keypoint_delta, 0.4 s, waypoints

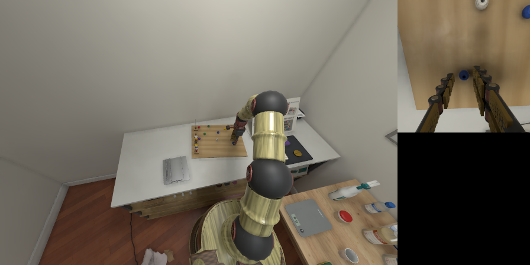R 288 879 628, 0 100 0, -3 0 100, 36. Base. Head -11 51. Camera 1746, 0 77 63, 100 0 0

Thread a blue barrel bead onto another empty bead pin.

R500516500501501501501501501 B500500500
